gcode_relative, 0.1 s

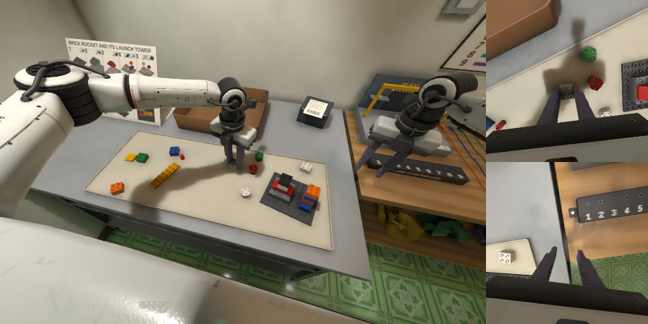R 549 -287 67, 0 0 -100, -29 -96 0, 48. L 499 139 25, 0 0 -100, -28 -96 0, 30. Base. Head 14 52. Camera 143 19 502, 60 15 -78, 25 -97 0

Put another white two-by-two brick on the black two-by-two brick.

T2 G91 G1 X-0.3 Y-1.1 Z7.0 A0.0 B0.0 C0.0 S0.0
